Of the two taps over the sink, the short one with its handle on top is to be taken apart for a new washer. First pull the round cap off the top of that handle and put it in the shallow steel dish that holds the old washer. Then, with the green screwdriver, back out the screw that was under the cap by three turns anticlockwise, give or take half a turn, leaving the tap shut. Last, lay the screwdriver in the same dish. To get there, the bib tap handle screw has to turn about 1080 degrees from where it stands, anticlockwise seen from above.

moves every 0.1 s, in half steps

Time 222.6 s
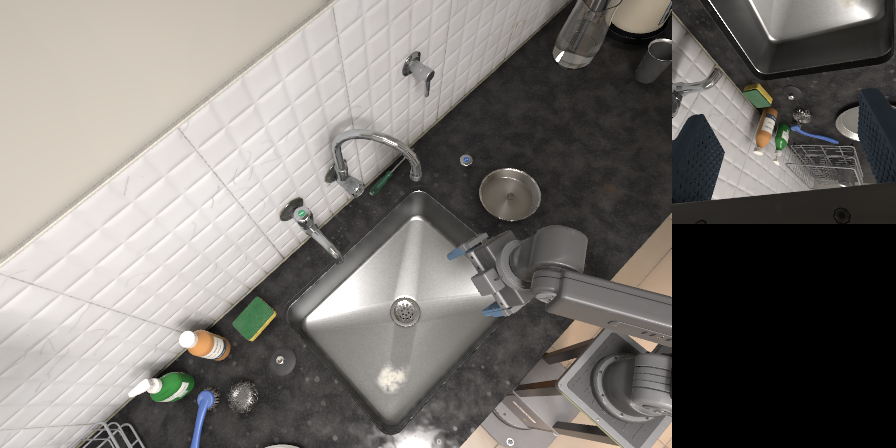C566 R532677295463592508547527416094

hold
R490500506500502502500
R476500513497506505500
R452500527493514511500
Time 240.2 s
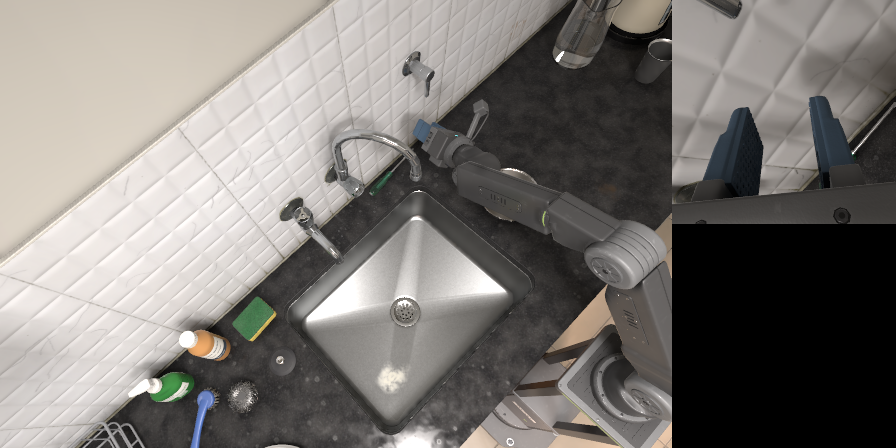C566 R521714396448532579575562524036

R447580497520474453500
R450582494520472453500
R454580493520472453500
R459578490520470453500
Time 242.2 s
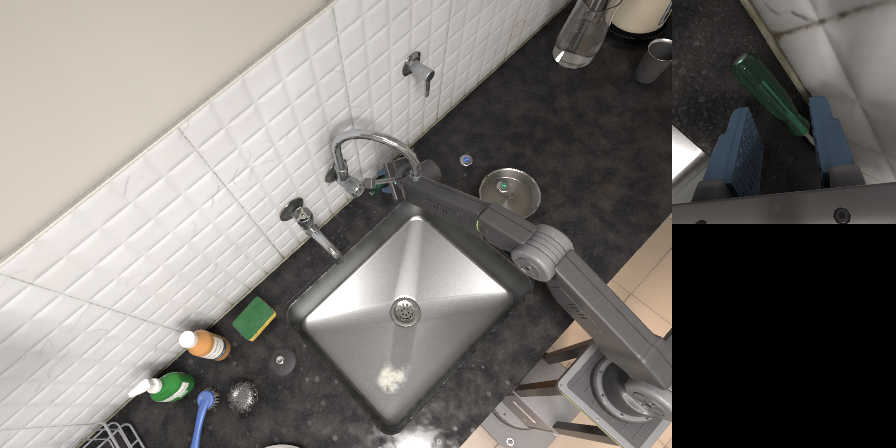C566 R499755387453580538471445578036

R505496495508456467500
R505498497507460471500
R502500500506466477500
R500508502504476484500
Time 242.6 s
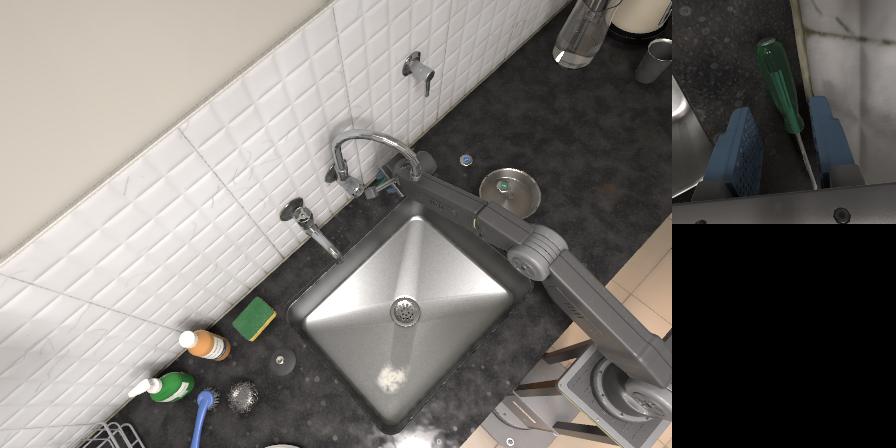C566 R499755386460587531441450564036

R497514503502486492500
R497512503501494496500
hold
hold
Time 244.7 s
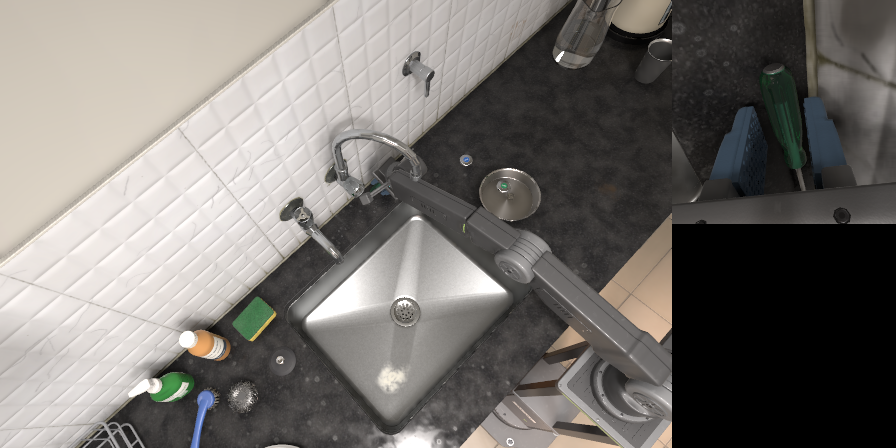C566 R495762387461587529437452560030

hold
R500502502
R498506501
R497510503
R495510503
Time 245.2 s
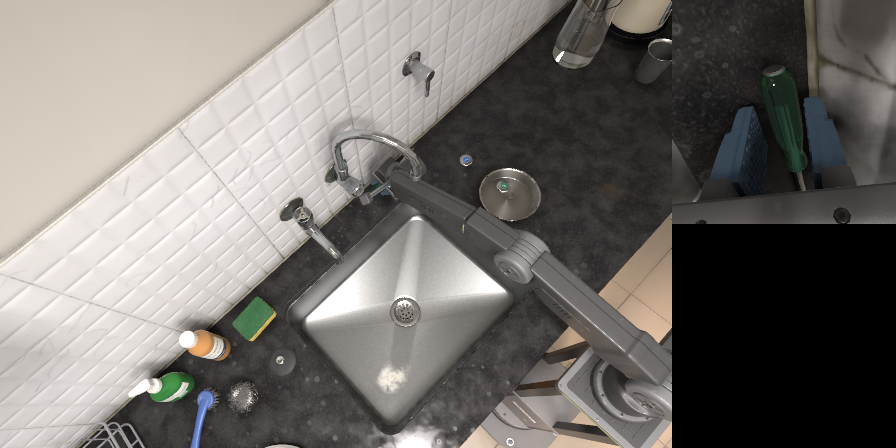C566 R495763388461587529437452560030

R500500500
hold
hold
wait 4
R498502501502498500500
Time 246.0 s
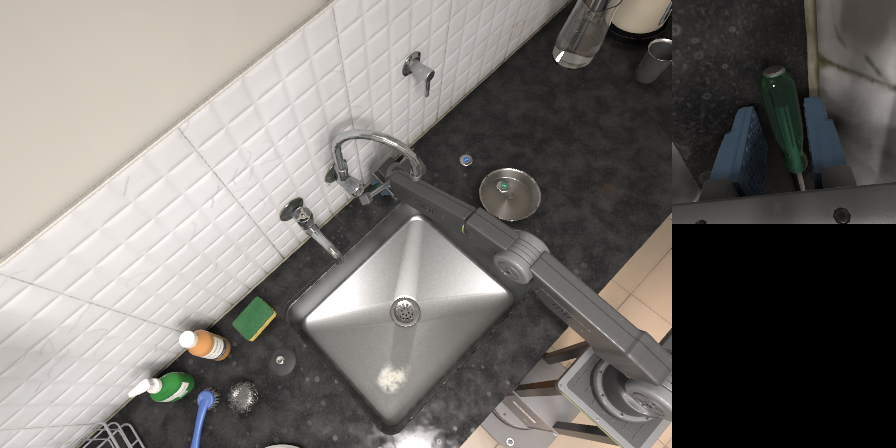C566 R495763388461587529437452560030

R498504501502498500471
hold
hold
hold
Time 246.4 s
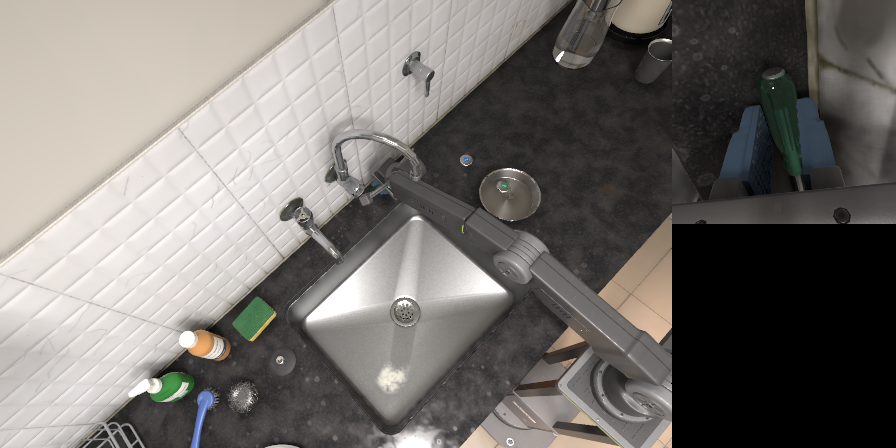C566 R495763388461587530436451560020

hold
hold
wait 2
R505500497497500497500
R508500494493500494500
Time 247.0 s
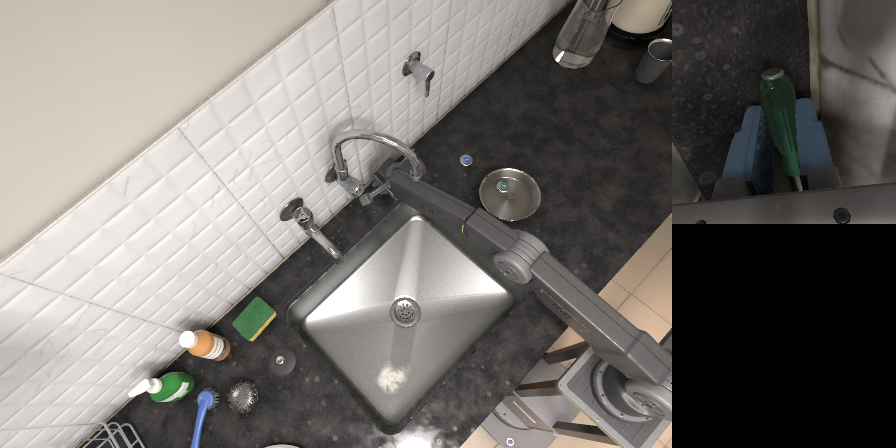C566 R495763387462588528435453560019

R515500489490500489500
R518500486487500487500
R518500484485500484500
R518500484487500487500
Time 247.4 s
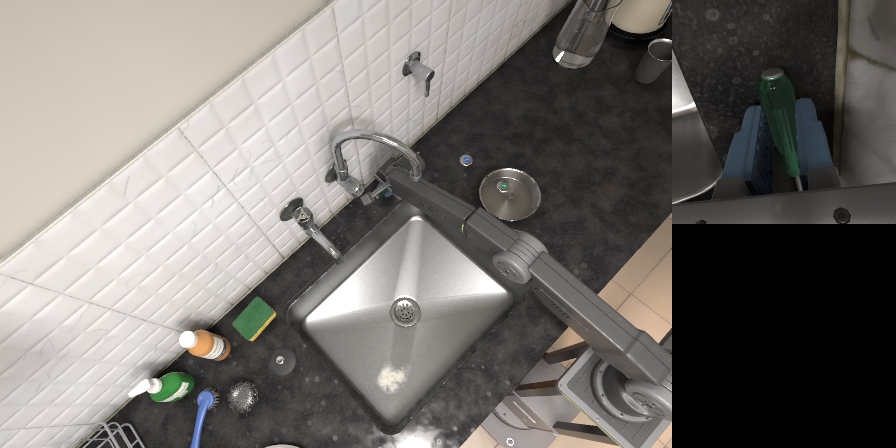C566 R499763385471594520432465564019

R513502487490500489500
R508502492494500492511
R505502497
hold
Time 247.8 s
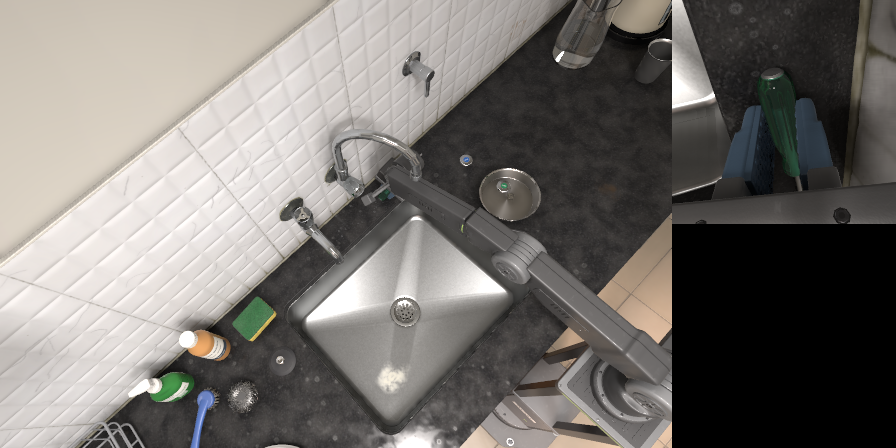C566 R500763383475595517430470565019

hold
hold
hold
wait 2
R498500500
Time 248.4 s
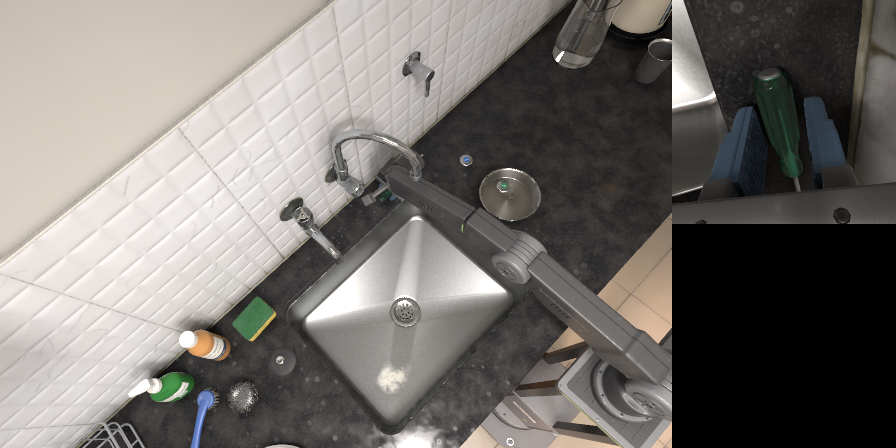C566 R500763383475595516430470565030

R497502497498500500500
R497506497
R498508500
R498510500
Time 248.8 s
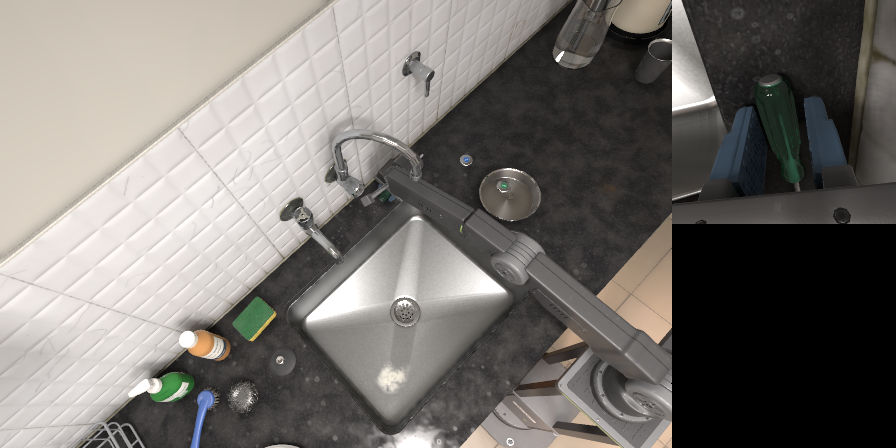C566 R500764383475596516430471565030

R498510501
R500500500
hold
hold
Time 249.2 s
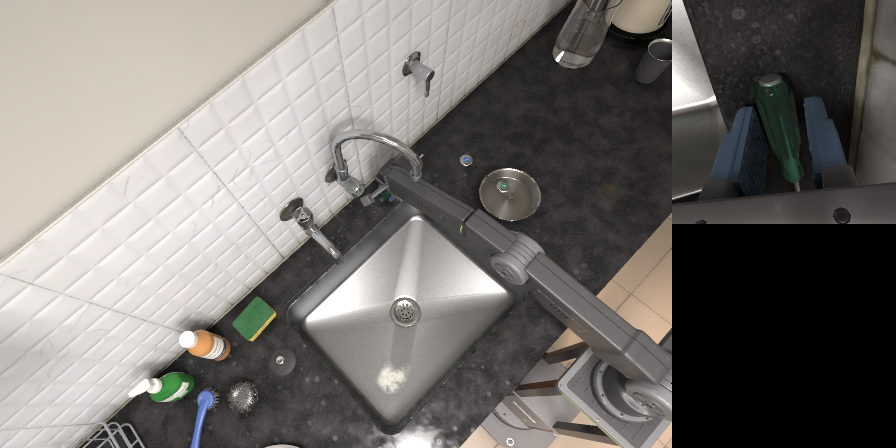C566 R500764383475596515430471565030

hold
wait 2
R500502500
R500504500502500500471
hold
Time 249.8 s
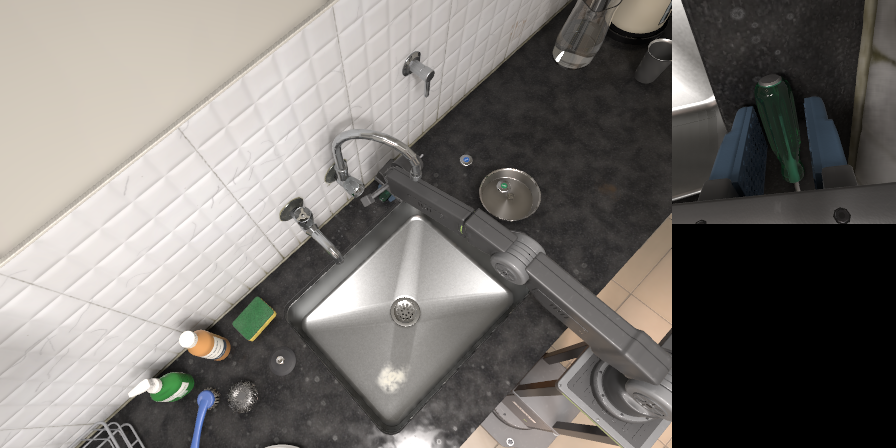C566 R500764383475595516430471565030

hold
hold
hold
hold
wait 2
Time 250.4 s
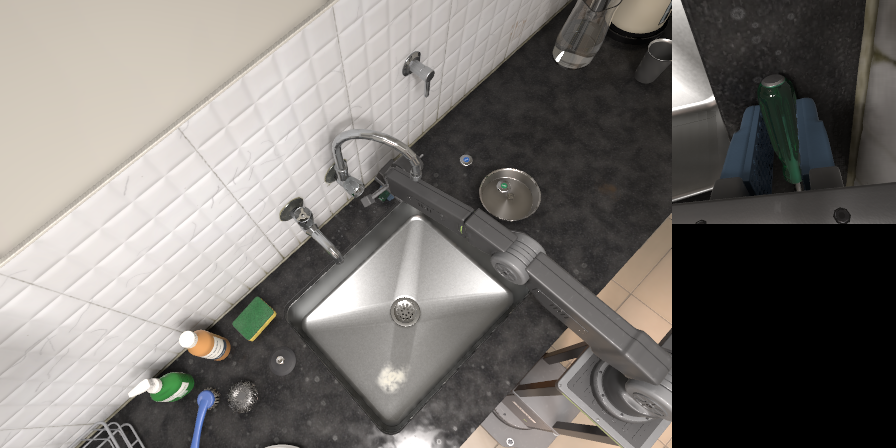C566 R500764383475595516430470565020

R501494494
R503484486500498500500
R504476468500496500500
R507478446500494500500
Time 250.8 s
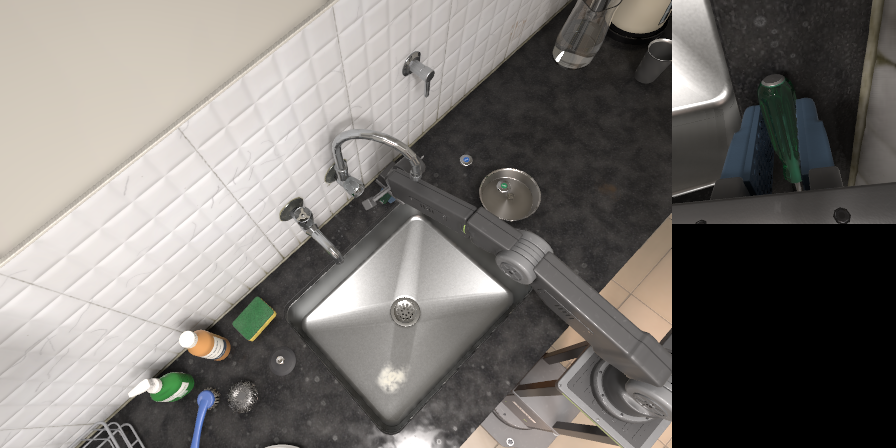C566 R501761378475595516429470564020

R512484427500492500500
R514488415500492500500
R517486403500492502500
R513480396503490505500
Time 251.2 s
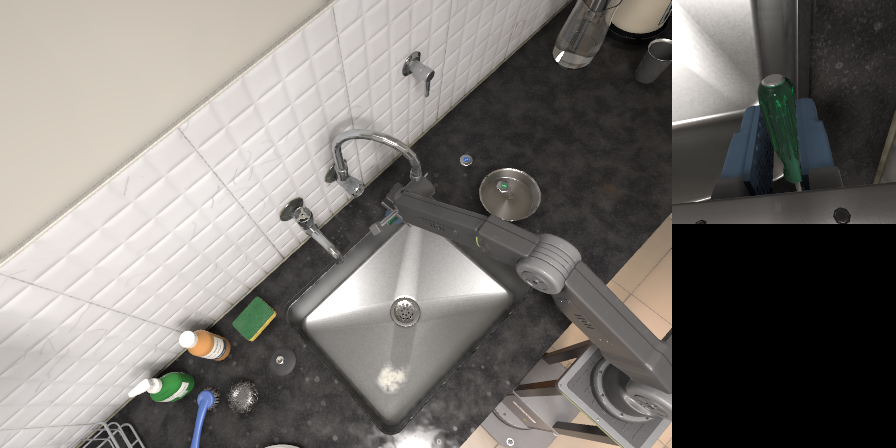C566 R504758360472595515426469559020

R493458404510490517500
R467434416518492529500
R445412437521496540500
R434400457522498544500
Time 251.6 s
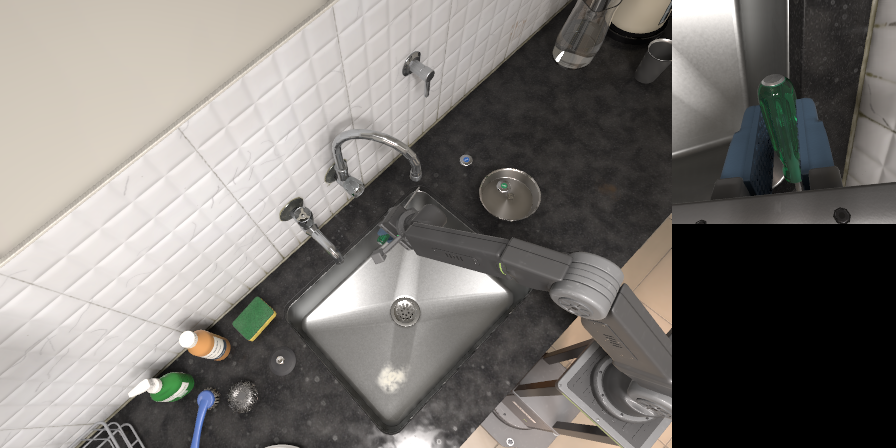C566 R496743344451583525433445550020

R435396472524500545500
R440396477522502544500
R447402481521502542500
R453404482520502538500
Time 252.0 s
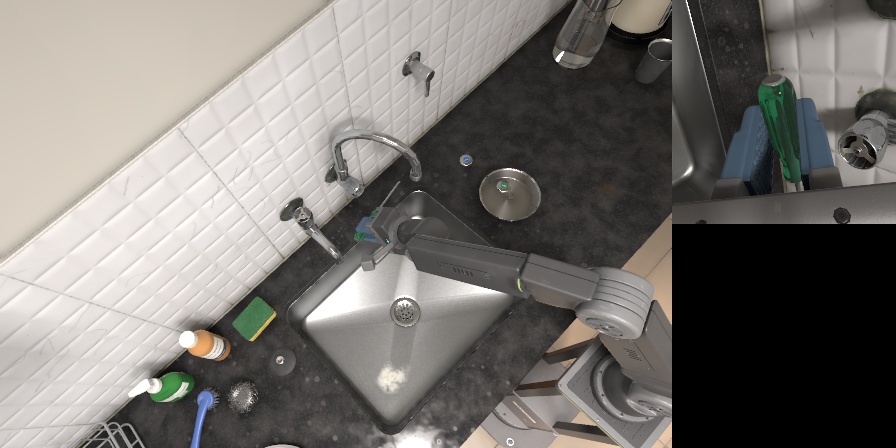C566 R484722339429559538455420540020

R455406481520502536500
R457404481522502538500
R456396479525504541500
R454390478528506544500
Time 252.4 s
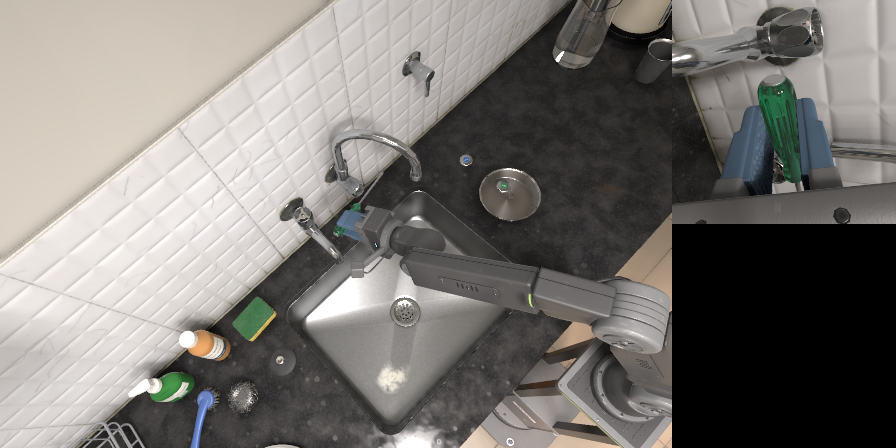C566 R475701335417530547480405526020

R451388482530512544500
R449396488530516544500
R451408498522526546500
R454420510509530547500
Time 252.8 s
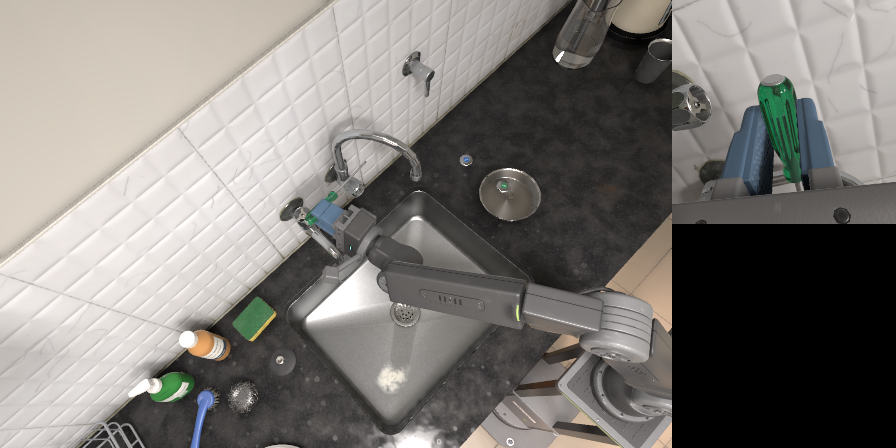C566 R464680334422494562515402509020

R466436514494530548500
R475446517482528547500
R486452517474524547500
R490456516472518549500
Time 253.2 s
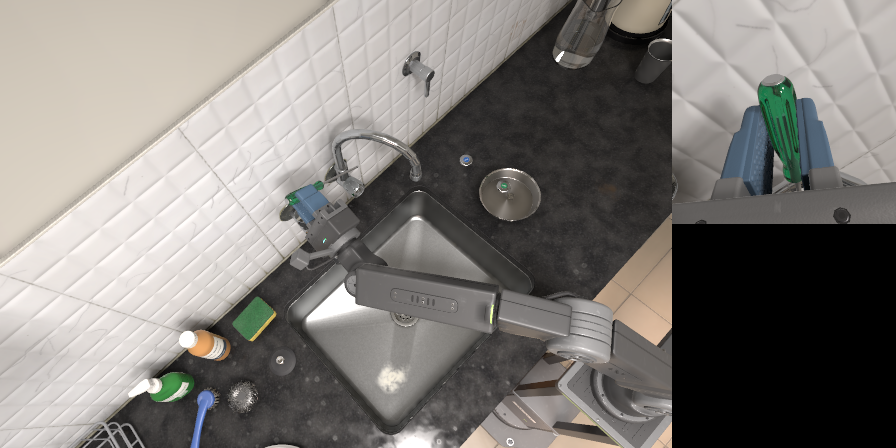C566 R460669337440479577549414515020

R495462513470516548500
R497468512468514548500
R498472510468510548500
R496476507468508548500
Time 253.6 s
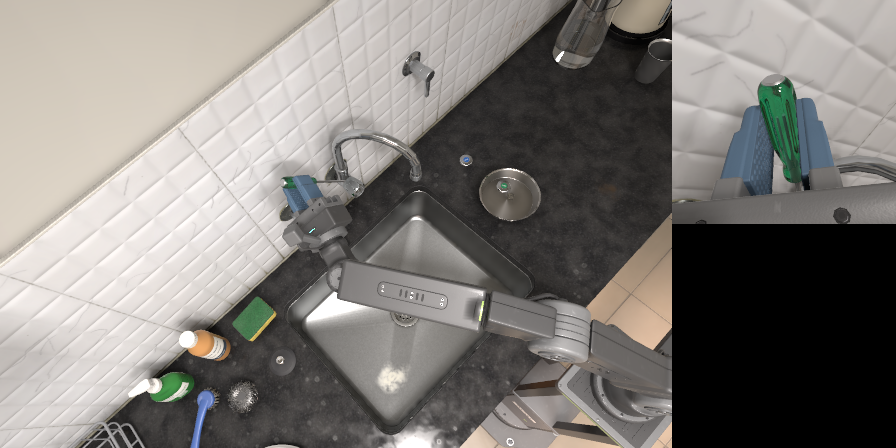C566 R459662340455480587577442526020

R495480505468508548500
R493482502468508548500
R491488502468506548500
R489496502468502546500
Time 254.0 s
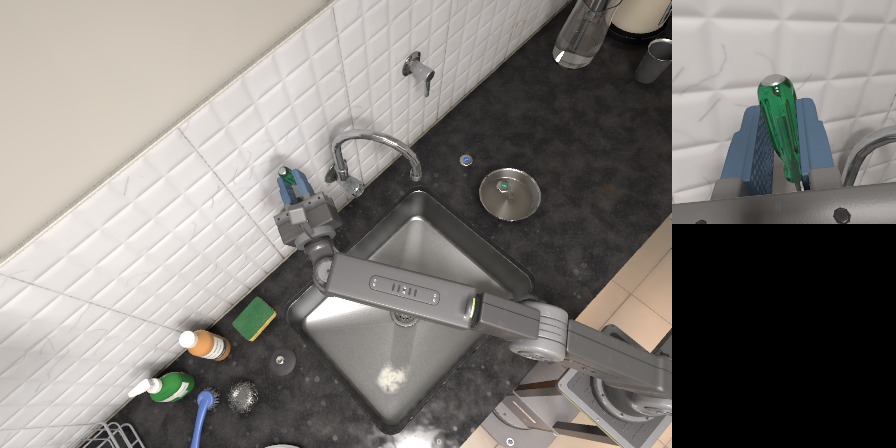C566 R458659340465487593592474531020

R485504503475502537500
R483510504481502528500
R485516504488500516500
R491512504496498507500
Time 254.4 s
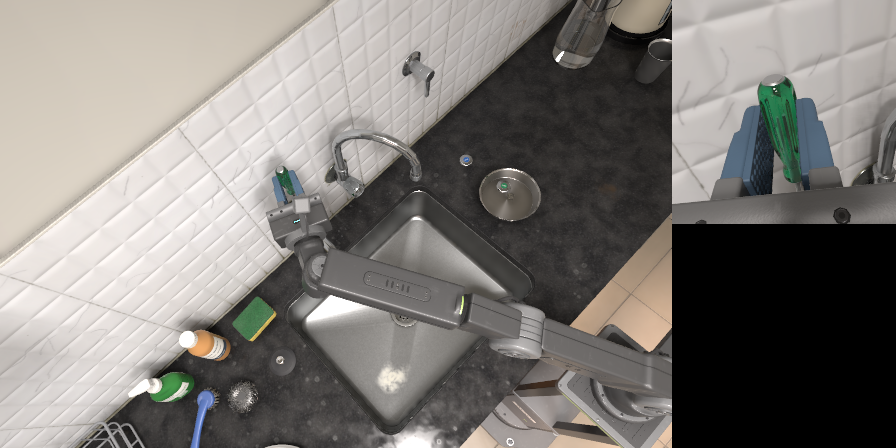C566 R454662341468494594595500532020

R495506503500500502500
hold
R500502502500500500500
hold
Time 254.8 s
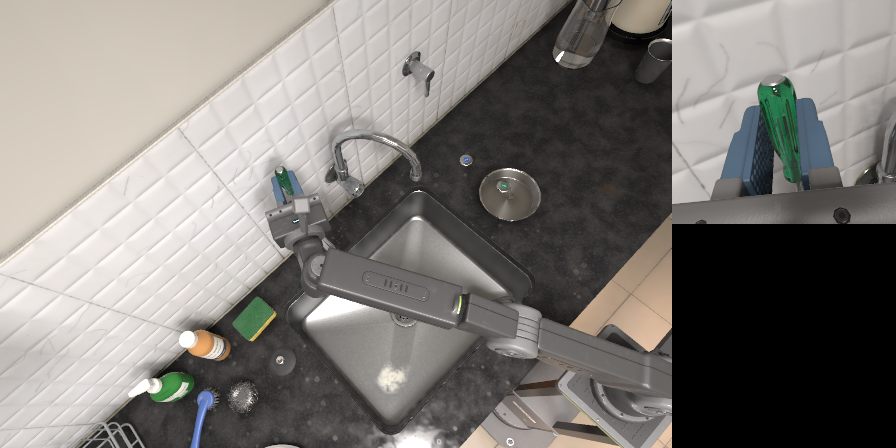C566 R454662341467494594595500533020

hold
R500510500500504500500
R500522500500508498500
R496530499499506498500
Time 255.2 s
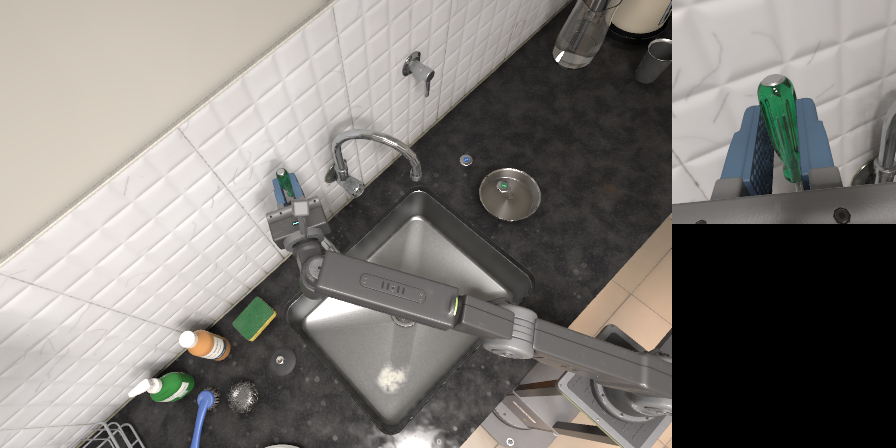C566 R454665341471494595596500530020

R494530499497502497500
R494530501497496497500
R491532502495490495500
R493534502499478498500
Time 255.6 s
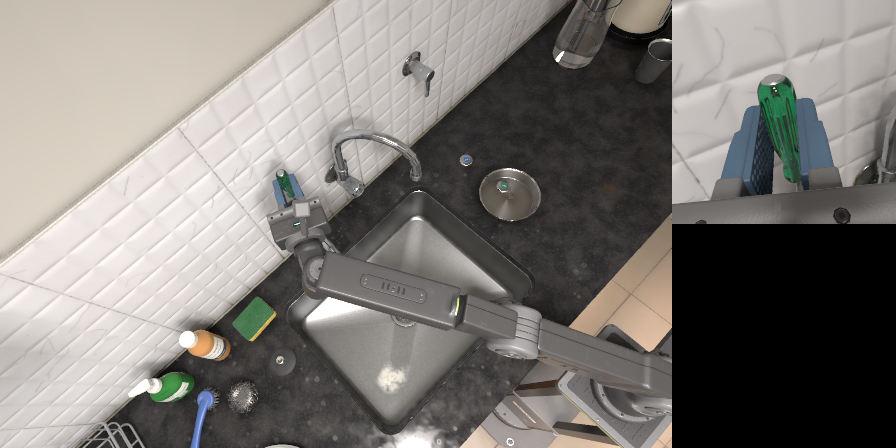C566 R453665341466493594594500534019

R493536502504468499500
R496536501508458502500
R495536503507454504500
R495536503507452504500
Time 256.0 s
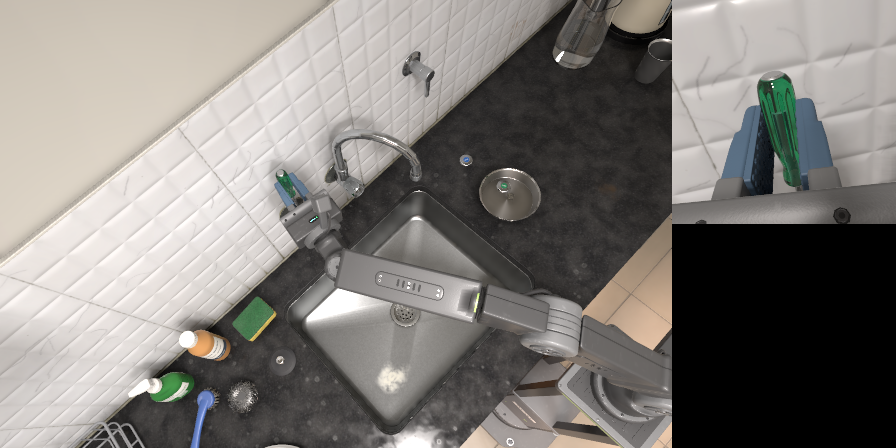C566 R453666341441483579580500560019

R495536503507452504500
R497534503505454505500
R495534503505454505500
R495534503505454505500
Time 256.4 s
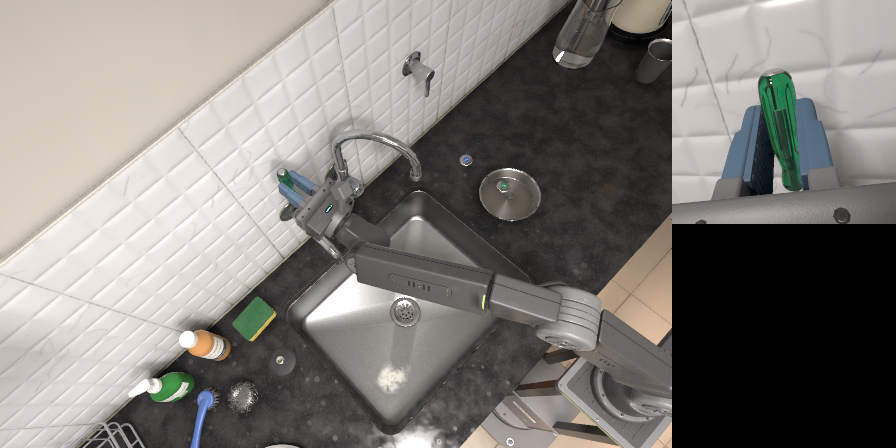C566 R453666342421473555557500582019

R496534501505454505500
R496532501505452505500
R494532501501448502500
R494530501500448500500
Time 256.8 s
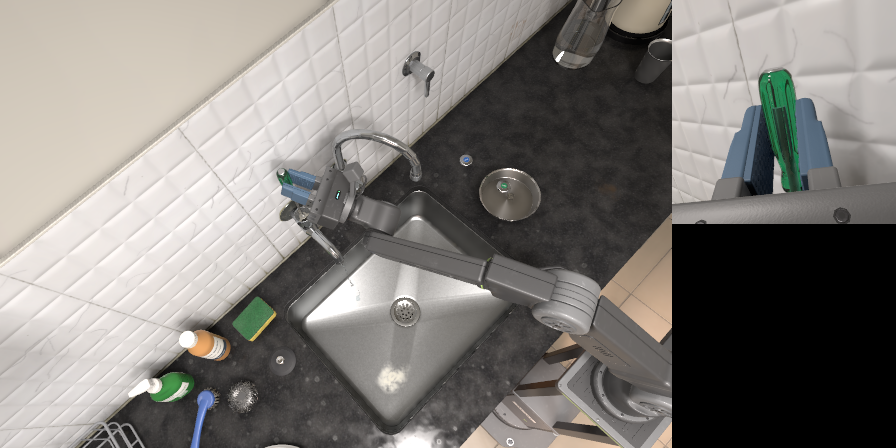C566 R453666341409466525526500597019

R494530499499448498500
R494530499499448496500
R496528501499448496500
R496528501499450496500
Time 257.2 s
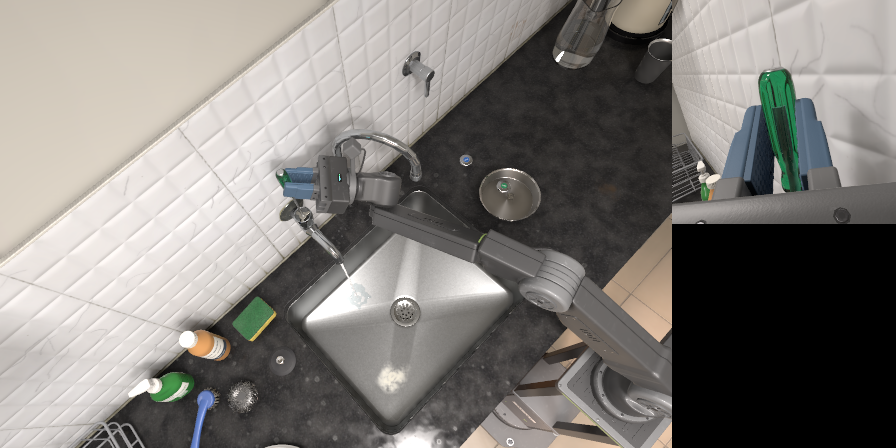C566 R453666341407465491490500600019

R496528501499454496500
R494528501499456496500
R498518501499466498500
R502498500500484500500
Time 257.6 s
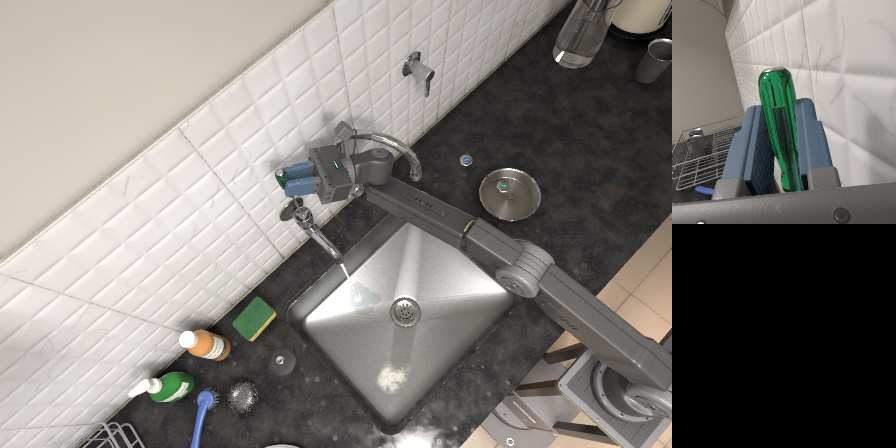C566 R453666341412465467464500593019

R504486501500500502500
R504480499501510502500
R500484500501524502500
R498494500500542500500
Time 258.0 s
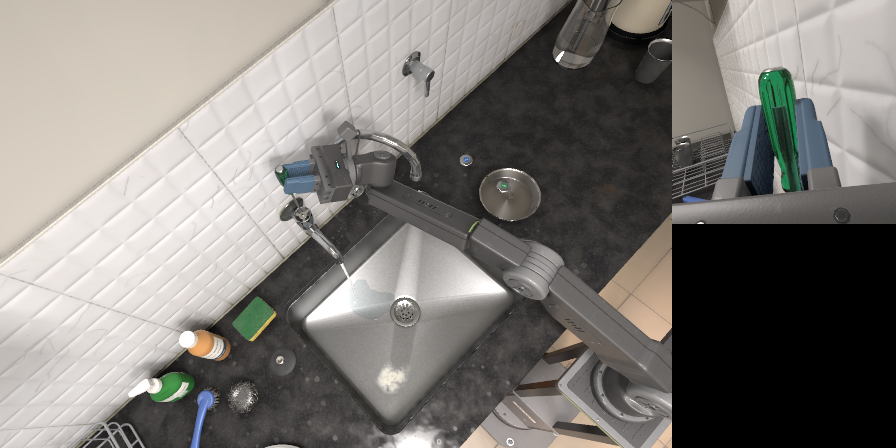C566 R453663341410463477476499597019

R500498500500554500500
R500500500500562500500
R500500502500566500500
R500500500500566498500
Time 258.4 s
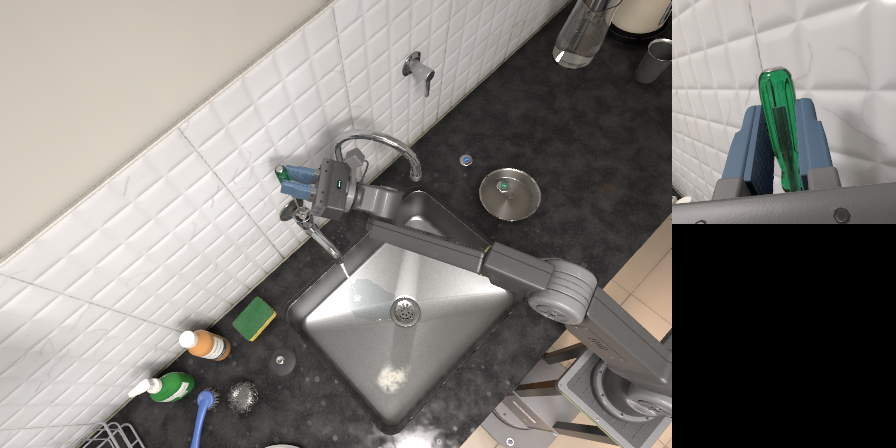C566 R453663341409463518520499598019

R500500500499562498500
R500500502498560500500
R500500502500560500500
R500502502500564500500
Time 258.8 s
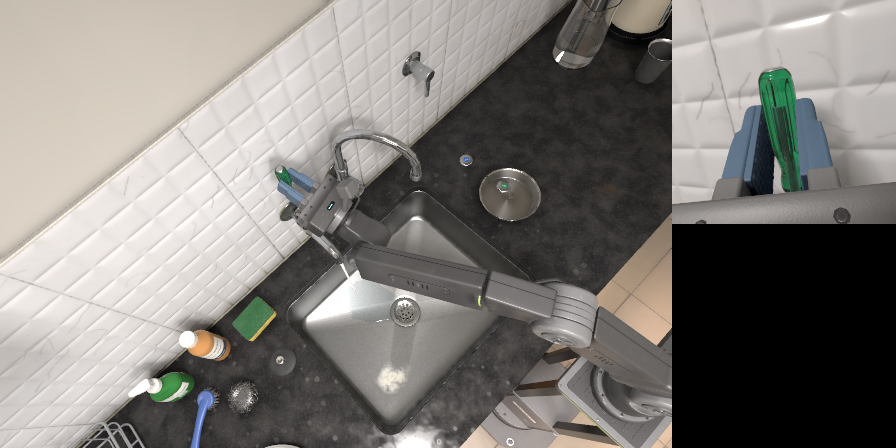C566 R453663341425464555559499580019

R500500500500568500500
R500500500500568500500
R501502502500564498500
R501504502499558498500
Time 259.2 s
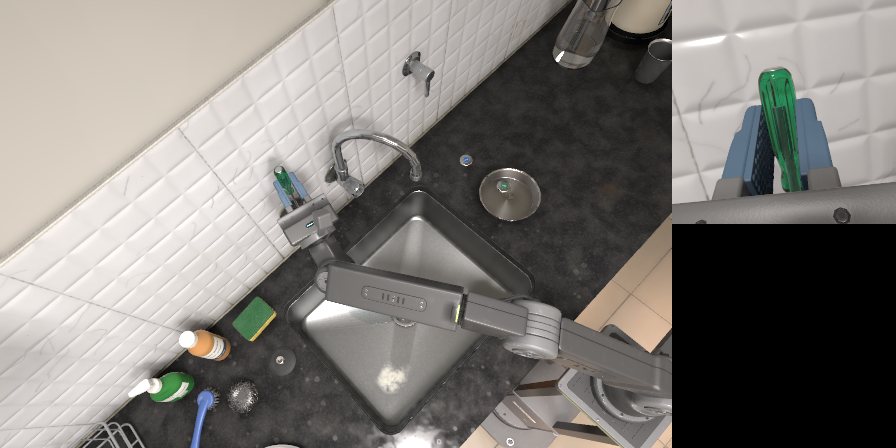C566 R453663341458464583589499545019

R502504500498544500500
R500506500500526500500
R502502500500512500500
hold
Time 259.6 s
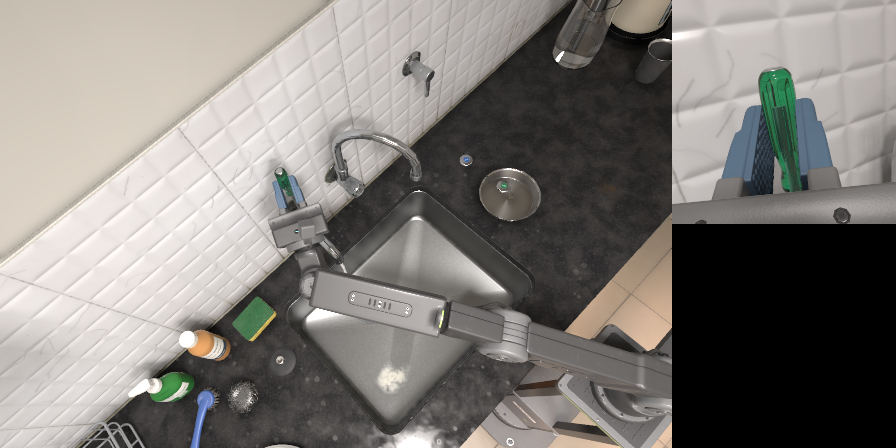C566 R454664341473465590596500529019

hold
hold
R500506502502500500500
R500514502
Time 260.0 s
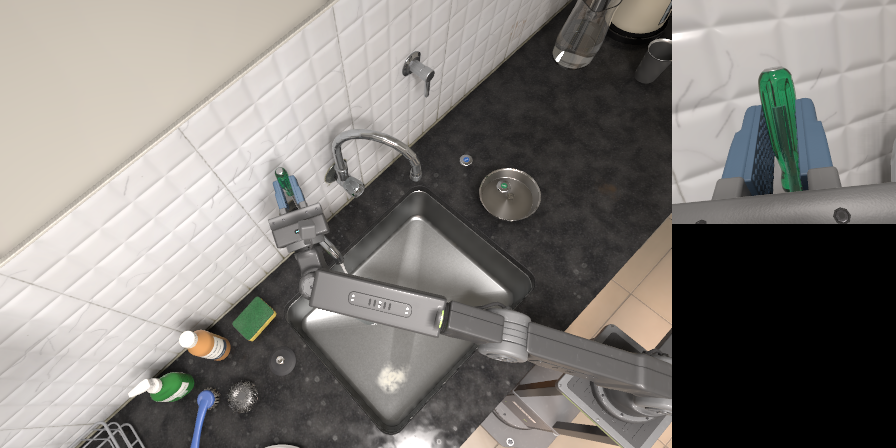C566 R454665341473464589596500529019

R498526501500500498500
R496528501499498498500
R495528503497494497500
R493532504495490497500
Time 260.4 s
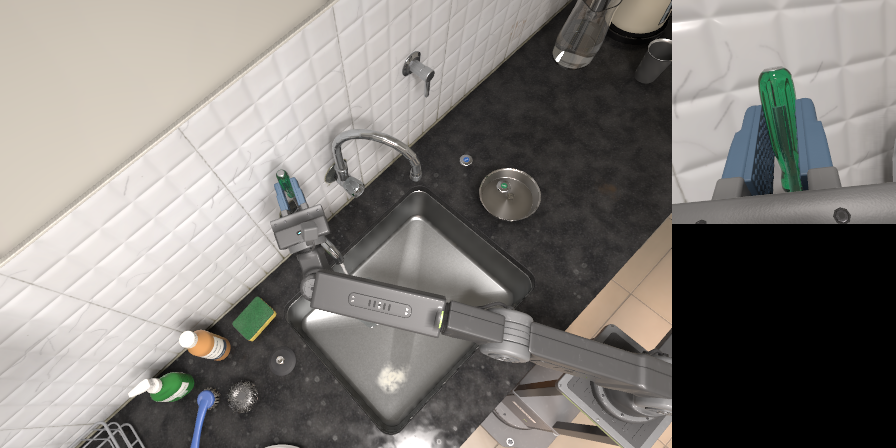C566 R454666341471464589595500531019

R493534504495474495500
R493536502495458495500
R495536503495450495500
R494536501495450495500
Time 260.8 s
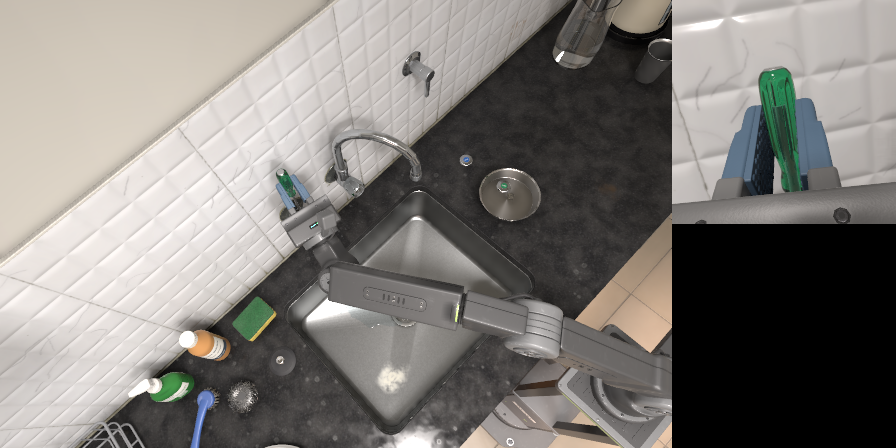C566 R453666342448463577583500556019

R496536501496450493500
R496536501496448493500
R496536501494448492500
R496536501494448490500
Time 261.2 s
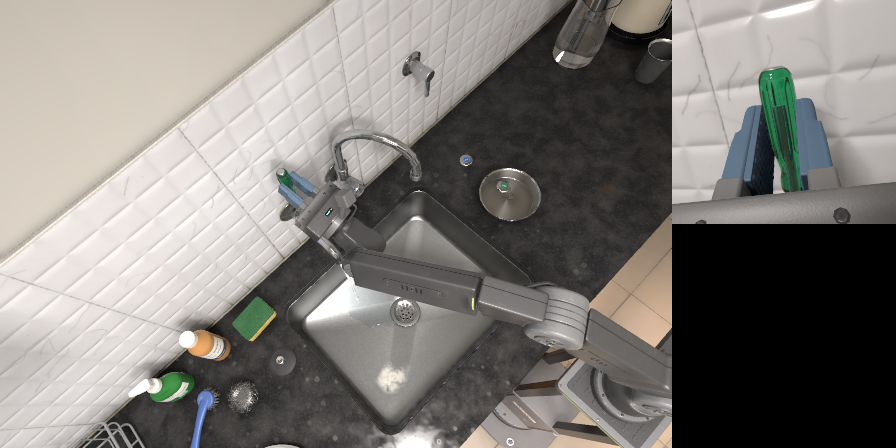C566 R453666342425463554558500581019

R496536501496450491500
R496536501496450491500
R496536501498450489500
R496534501498450489500
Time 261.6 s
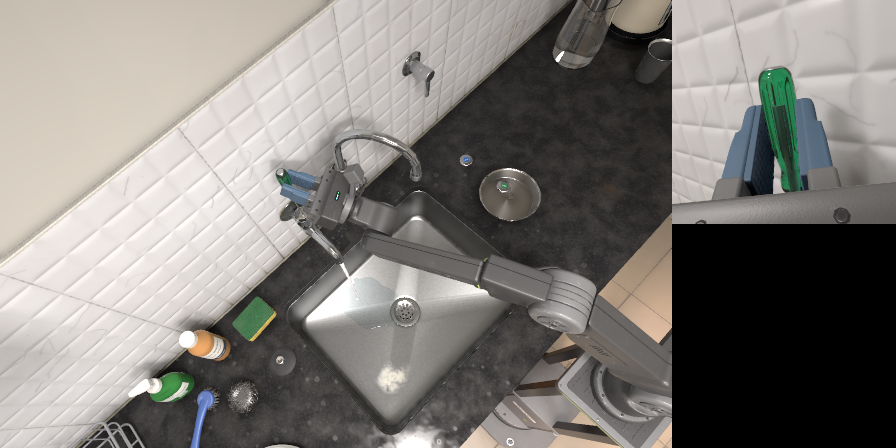C566 R453666341410463524526500597019

R498534501498450491500
R498534501498448491500
R496532501498448491500
R496532501500450492500
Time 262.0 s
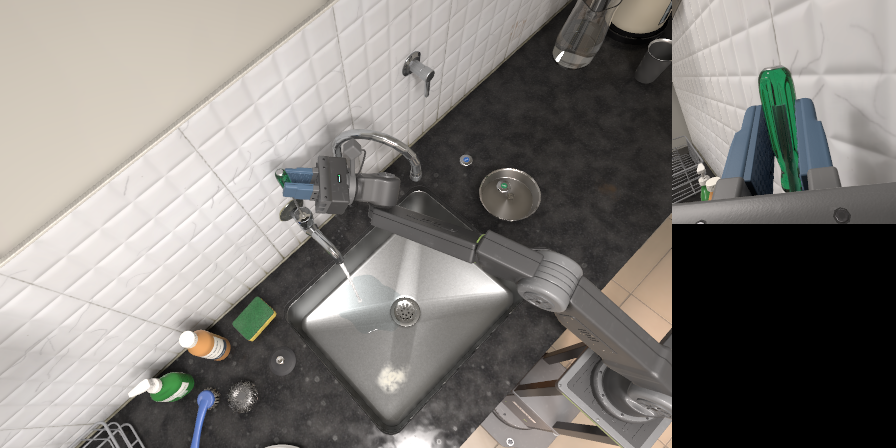C566 R453666341407463491490500599019

R496532501500454492500
R497532503500458492500
R499522504499468494500
R503504503500482498500
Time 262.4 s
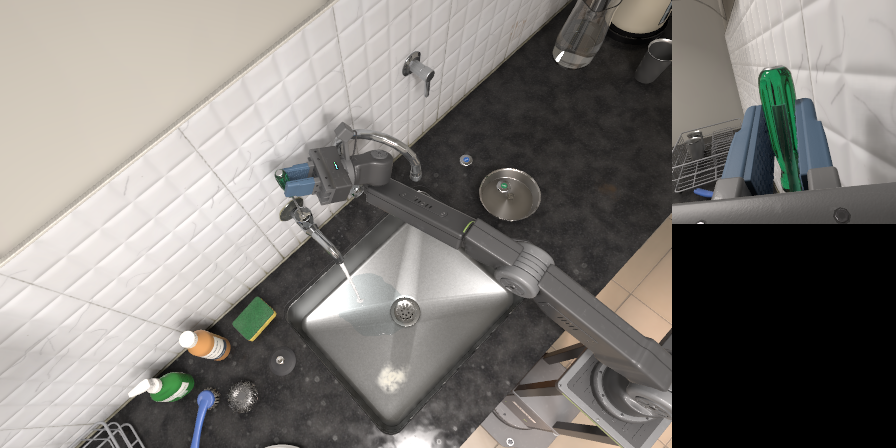C566 R453666341413464467465500594019

R503490503502498500500
R504484501502510500500
R504484501502524500500
R500494500500540500500
